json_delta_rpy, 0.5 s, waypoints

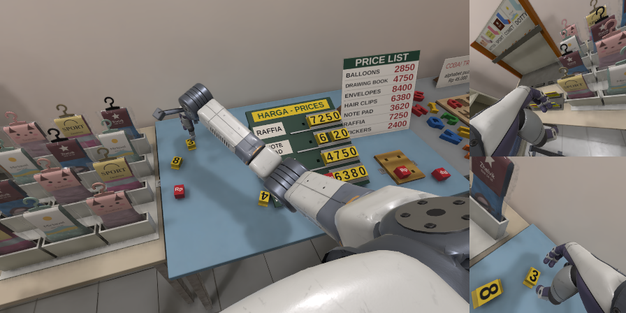R 712 -208 74, 1 0 -100, 99 -12 1, 45, tips 15 16 124, 24 77 125, 7 77 125, -10 40 66, -21 40 59. L 470 391 206, 0 1 -100, -97 -25 0, 37, tips 15 -20 124, 24 -73 125, 6 -73 125, -10 -41 66, -21 -39 59. Base. Head -31 49. Camera 117 -39 637, 56 -33 -76, -51 -86 0

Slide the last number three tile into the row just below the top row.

{"right": {"position": {"x": 4.1, "y": 4.6, "z": -45.5}, "rotation": {"roll": -0.2, "pitch": 0.3, "yaw": -0.9}, "thumb": {"thumb_x": 0.0, "thumb_y": 1.0, "thumb_z": 0.0}, "index": {"index_x": 0.0, "index_y": -0.4, "index_z": 0.0}, "ring": {"ring_x": -0.1, "ring_y": 0.0, "ring_z": 0.0}, "little": {"little_x": -0.5, "little_y": 0.1, "little_z": 0.0}}, "left": {"position": {"x": -0.5, "y": -0.7, "z": 0.4}, "thumb": {"thumb_x": 0.2, "thumb_y": -0.5, "thumb_z": 0.0}, "index": {"index_x": 0.0, "index_y": 0.2, "index_z": 0.0}, "middle": {"middle_x": 0.0, "middle_y": 0.2, "middle_z": 0.0}, "ring": {"ring_x": -0.1, "ring_y": 0.1, "ring_z": -0.8}, "little": {"little_x": 0.0, "little_y": 0.0, "little_z": -0.7}}, "base": {"forward": 0.0, "left": -0.2, "turn_left": 0.0}, "head": {"pan": 0.1, "tilt": 0.0}}
